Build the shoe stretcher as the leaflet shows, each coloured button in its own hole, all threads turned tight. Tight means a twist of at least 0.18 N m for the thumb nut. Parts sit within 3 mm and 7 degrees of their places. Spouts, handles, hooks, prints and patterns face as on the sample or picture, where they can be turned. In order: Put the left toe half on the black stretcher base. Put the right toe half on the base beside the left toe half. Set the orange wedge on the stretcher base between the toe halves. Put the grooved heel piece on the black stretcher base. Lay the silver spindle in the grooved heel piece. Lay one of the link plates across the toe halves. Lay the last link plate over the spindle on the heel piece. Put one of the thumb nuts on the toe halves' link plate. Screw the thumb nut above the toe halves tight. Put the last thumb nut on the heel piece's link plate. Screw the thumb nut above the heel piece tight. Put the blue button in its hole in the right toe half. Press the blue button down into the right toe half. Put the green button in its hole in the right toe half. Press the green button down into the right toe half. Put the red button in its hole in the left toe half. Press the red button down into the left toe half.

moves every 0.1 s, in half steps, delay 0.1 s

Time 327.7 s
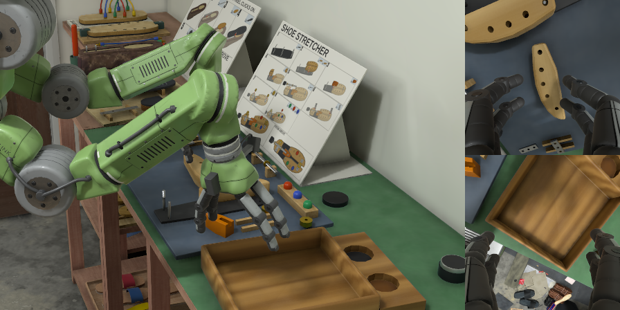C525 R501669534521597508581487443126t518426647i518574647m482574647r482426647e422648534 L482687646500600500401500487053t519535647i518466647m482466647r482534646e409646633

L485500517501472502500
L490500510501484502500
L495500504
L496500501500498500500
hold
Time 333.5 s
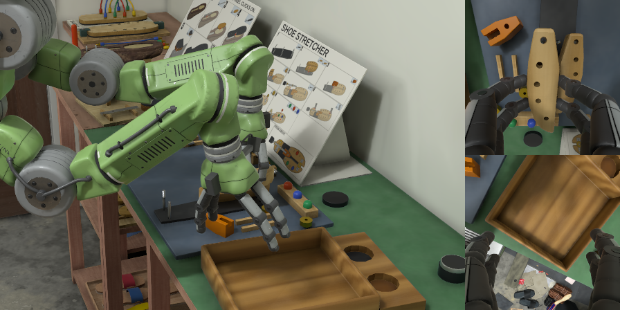C525 R501669534521597508581487443126t518426647i518574647m482574647r482426647e421648534 L505684611499600500463500593036t519526646i518474646m482475646r482526646e429633619

L497508500
L498508501
L497510503
L496510501
L497508500
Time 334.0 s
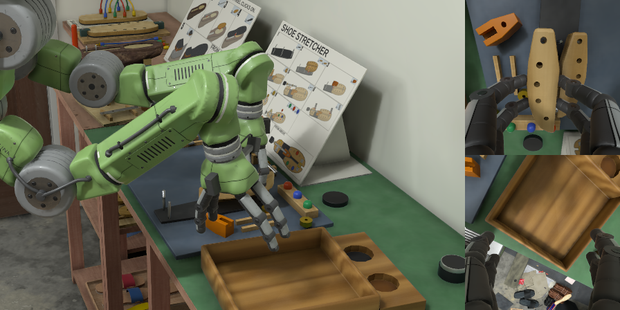C525 R501669534521597508581487443126t518426647i518574647m482574647r482426647e421648534 L505687611499600500463500593036t519526646i518474646m482475646r482526646e429634619

L497508500
L496510501
L497510503
L497510503
L497506500
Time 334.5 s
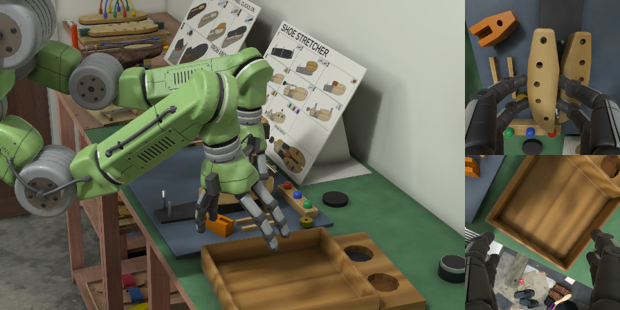C525 R501669534521597508581487443126t518426647i518574647m482574647r482426647e421648534 L505690611499600500463500593036t519526646i518474646m482475646r482526646e429635619

hold
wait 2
Lt500489497i500516495m500515496r500485496
Lt500501500i500501500m500501500r500499500
Li500499500m500499500r500501500
Lt500502500i500499500m500499500r500501500
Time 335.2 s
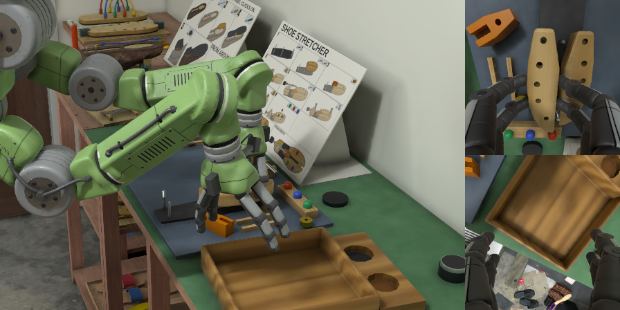C525 R501669534521597508581487443126t518426647i518574647m482574647r482426647e421648534 L505690611499600500464500593038t519526646i518472647m482474646r482527646e429636619

Lt500502500i500499500m500499500r500502500
L497498503t500503500i500498500m500498500r500502500
Lt500508500i500494500m500493500r500507500
Lt500510501i500494500m500492500r500508500
Li500496500m500494500r500509500
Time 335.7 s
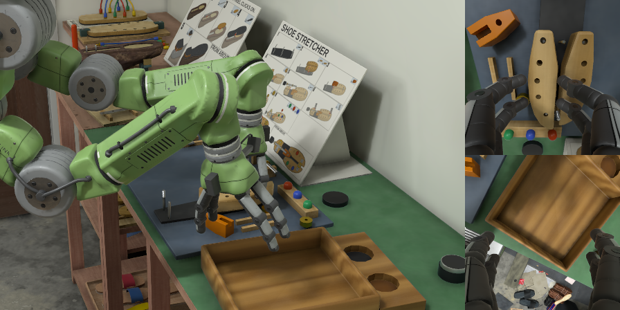C525 R501669534521597508581487443126t518426647i518574647m482574647r482426647e421648534 L505690610499600500464500593047t519531646i518468647m482469646r482529646e429635619

Lt499503501m500498500r500509501
Lt499501500r500509501
Lt499500500
L497498500t500499500
Lt500498500r500504501
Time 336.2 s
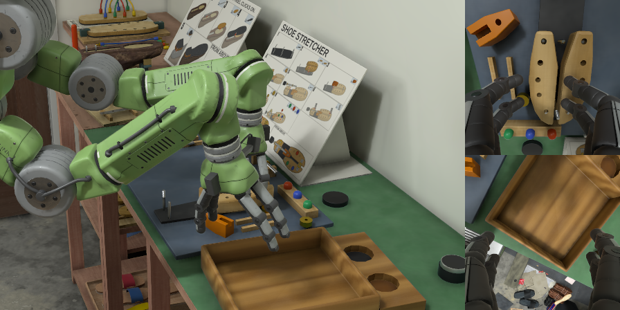C525 R501669534521597508581487443126t518426647i518574647m482574647r482426647e421648534 L505690611499600500464500593055t518536647i518465647m482466646r482537646e429635619

L496490501
L497476503r500501501
L499460498500502500500r500497500
L495448491500510500500r500496500
L491458476500526500500r500496500
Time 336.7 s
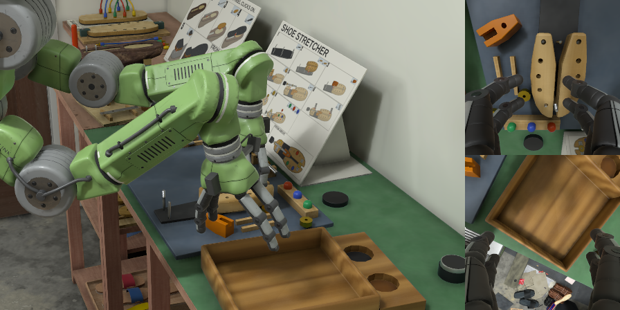C525 R501669534521597508581487443126t518426647i518574647m482574647r482426647e421648534 L504683610499600500466500594053t518535647i518465647m482466646r482537647e429633619

L486486457500546500500
L483510441500564500500
L482518430499578498500
L480518428499580498500
L480518434500574500500
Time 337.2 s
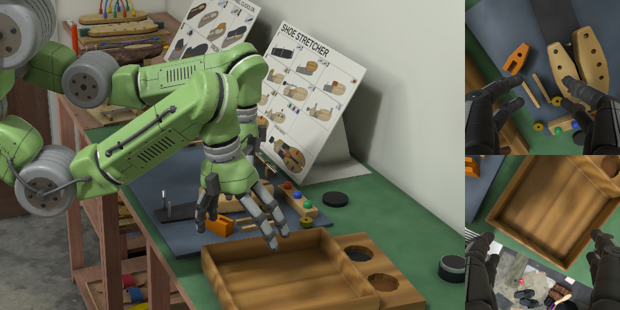C525 R501669534521597508581487443126t518426647i518574647m482574647r482426647e421648534 L501684594500600500525500597053t518535647i518465647m482466646r482535647e426632612

L483514444500562500500
L486510455499550498500
L488508466499538498500
L489506478500526500500
L496502488500514500500
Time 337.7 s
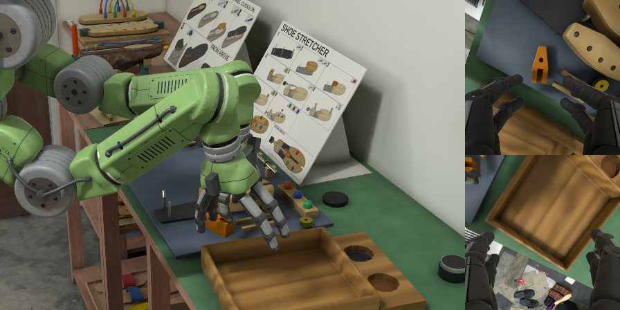C525 R501669534521597508581487443126t518426647i518574647m482574647r482426647e421648534 L498687583500600501563500577053t518535647i518465647m482466646r482535647e425633607

L497500497499506498500
L497498500
hold
hold
hold
L498510501t500497500i500503500m500503500r500497500
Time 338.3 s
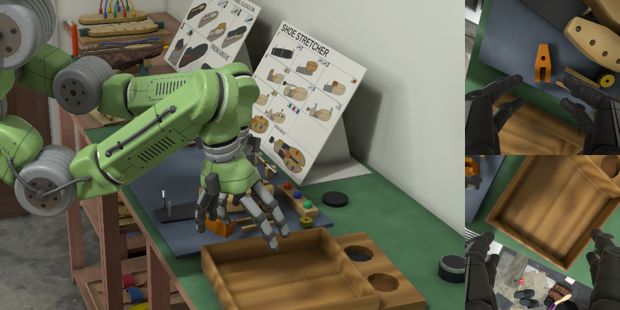C525 R501669534521597508581487443126t518426647i518574647m482574647r482426647e421648534 L498687582500600500565500576053t518535647i518465647m482466646r482535647e425633607

L498522501t500495500i500505500m500505500r500494500
L497530503t500494500i500505500
L497530503500500500500t500494500i500505500m500505500r500494499
L496526501t500495500i500505500m500505500r500494499
L497520500t500498500i500502500m500502500r500497500
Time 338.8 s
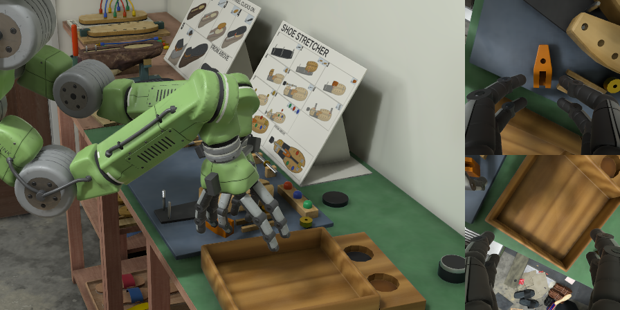C525 R501669534521597508581487443126t518426647i518574647m482574647r482426647e421648534 L498694582500600500565500576041t518528647i518471647m482471647r482529647e425635607

L497510500t500493498i500510498m500509498r500490498
Lt500499500i500502500m500502500r500499500
hold
Lr500503501
Lt500498500i500502500m500502500r500498500
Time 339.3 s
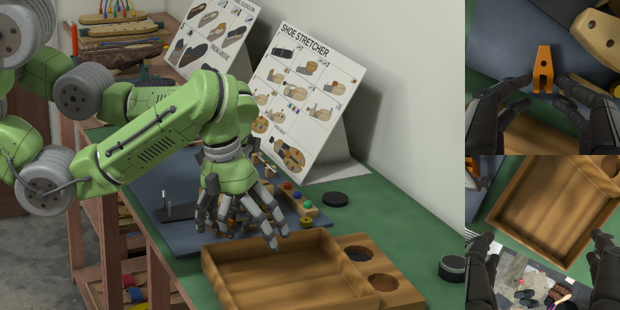C525 R501669534521597508581487443126t518426647i518574647m482574647r482426647e421648534 L497696582500600500565500576033t518525647i518475647m482475646r482525646e424636607

Lt500495500i500505500m500504500r500496500
Lt500495500r500495500
Lt500495500i500505500m500504500r500496500
Lt500495500i500505500m500504500r500496500
Lt500499500i500501500m500504500r500495500
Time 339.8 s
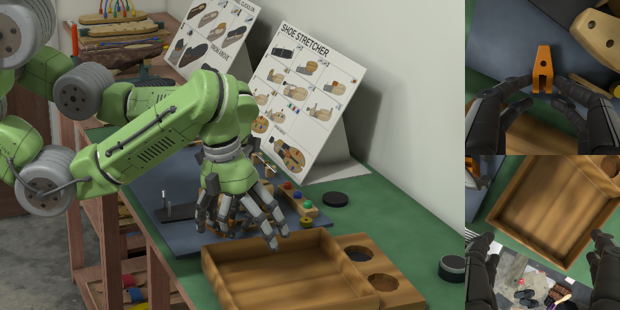C525 R501669534521597508581487443126t518426647i518574647m482574647r482426647e421648534 L497696582500600500565500576024t518520647i518480647m482480646r482520646e424636607

Lt500498499i500502499m500501500r500499500
Lt500493497i500511496m500508497r500492497
Lt500486495i500520493m500515494r500485494
Lt500483493i500525490m500520491r500480491
L498498501
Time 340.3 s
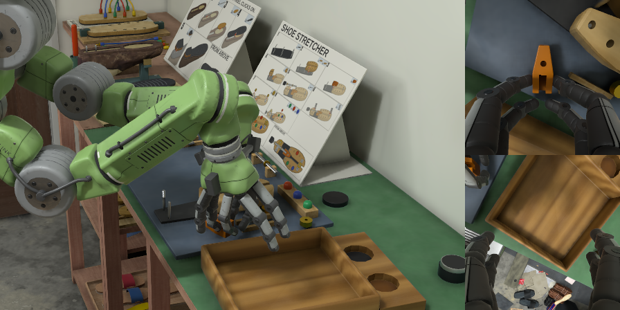C525 R501669534521597508581487443126t518426647i518574647m482574647r482426647e422648534 L497696582500600500565500576020t518518646i518481646m482493642r482506642e424636607

Lt500482493i500524490m500510496
Lr500491496
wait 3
L497496500
L497482500
L497466503500502500500
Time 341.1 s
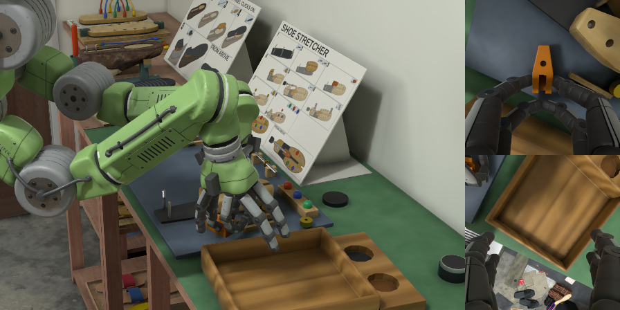C525 R501669534521597508581487443126t518426647i518574647m482574647r482426647e421648534 L498695582500600500565500576020t518517647i518481646m482494642r482506642e424635607

L492448506500514500500
L486442514500530500500
L479456522500550500500
L474478529500568500500
L471492531500576500500
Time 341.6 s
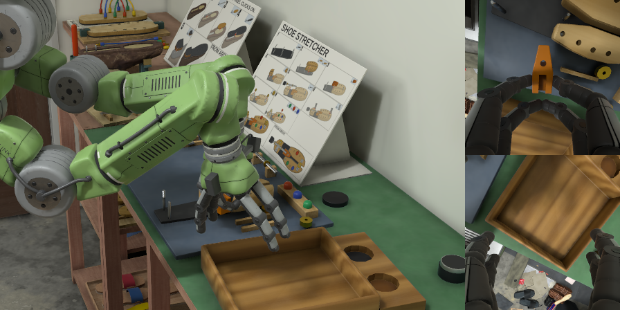C525 R501669534521597508581488443126t518426647i518574647m482574647r482426647e421648534 L494684586501600500587500549020t518517647i518481646m482494642r482506642e421633609

L470494532500576500500
L470494532501576502500
L471492531501578502500
L471494531500578500500
L471494531500576500500
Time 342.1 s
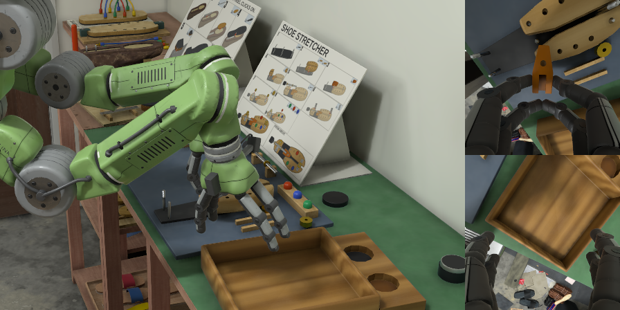C525 R501669534521597508581488443126t518426647i518574647m482574647r482426647e422648534 L487682595500600500598500480020t518517647i518481646m482494642r482506642e413632614

L471494531500576500500
L470494532500576500500
L470494532500576500500
Re500502500 L470494530500574500500e472482513
L475498526501566502500
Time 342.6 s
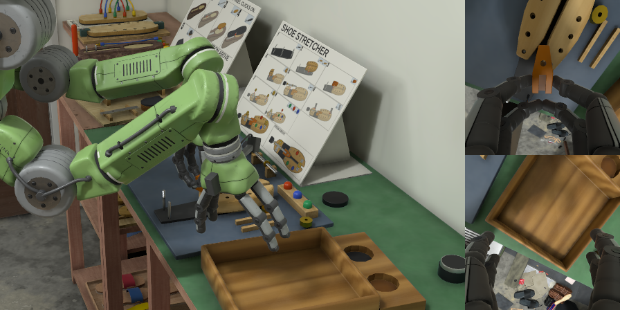C525 R501670534521597508581488443126t518426647i518574647m482574647r482426647e422648534 L479681603500600499562499422020t518517647i518481646m482494642r482506642e404630619

L479504522500556500500
L486516514500536500500e488514504
L494520508502516499500e494520502
L495516504e500512500
L498504501500502500500e500502500
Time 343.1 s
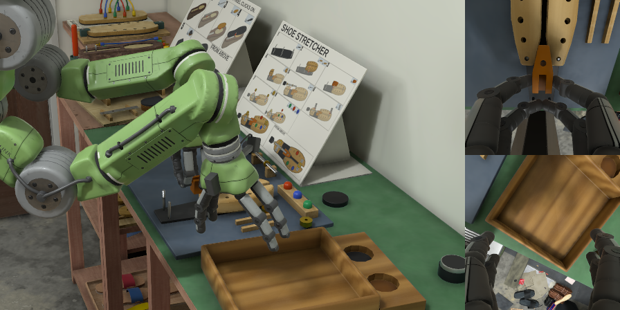C525 R501669534521597508581487443126t518426647i518574647m482574647r482426647e422648534 L477685606500600500537500407020t518517647i518481646m482494642r482506642e401631620

L497500500e503500500
Le502500499
hold
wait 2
L497500500502498499500
L497502500
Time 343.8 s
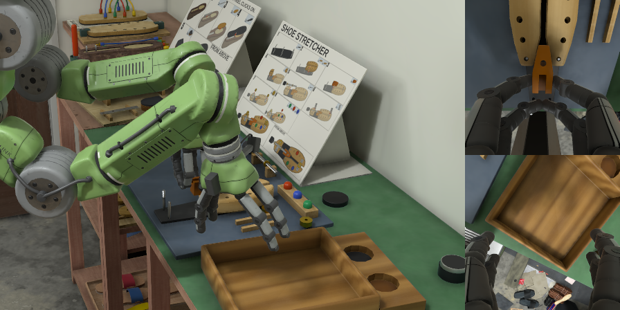C525 R501669534521597508581487443126t518426647i518574647m482574647r482426647e422648534 L477685606500600500537500407020t518517647i518481646m482494642r482506642e401632620

L496504501500498497500
L496506501
L496508501
L497508500
L498510501
